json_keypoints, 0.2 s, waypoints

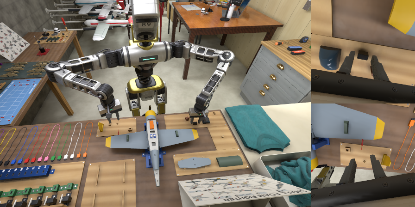R 360 -270 177, 0 0 -100, 18 -98 0, 36. L 409 239 31, 0 0 -100, -23 -97 0, 41. Base. Camera 923 -185 851, -66 19 -72, 27 96 0
{"right": {"points": [359.8, -269.7, 296.6, 354.6, -242.5, 176.6, 364.5, -297.1, 176.6]}, "left": {"points": [409.1, 239.2, 151.1, 402.3, 209.8, 31.1, 416.0, 269.1, 31.2]}, "base": [0.0, 0.0, 0.000]}

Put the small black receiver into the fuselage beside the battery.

{"right": {"points": [359.6, -269.6, 296.5, 354.5, -242.4, 176.5, 364.3, -297.0, 176.5]}, "left": {"points": [409.0, 239.6, 147.6, 402.4, 210.2, 27.6, 416.1, 269.5, 27.7]}, "base": [-0.2, 0.0, 0.000]}
